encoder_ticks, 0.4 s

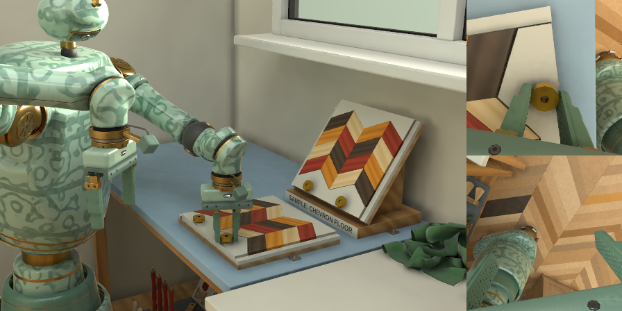R joints -3 115 21 118 142 -98 64, 416 -382 216, 0 0 -100, 0 -100 0, 110. L joints 75 -8 -62 67 100 -133 -134, 524 -66 44, -1 1 -100, -91 -42 1, 29. Torso joints 232. Base. Camera 925 -1316 628, -28 92 -29, 96 29 0
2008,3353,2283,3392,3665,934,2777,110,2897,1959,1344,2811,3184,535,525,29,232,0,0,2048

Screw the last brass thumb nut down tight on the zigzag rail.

2009,3353,2283,3392,3665,934,2778,110,2890,1954,1355,2806,3172,529,336,44,232,0,0,2048
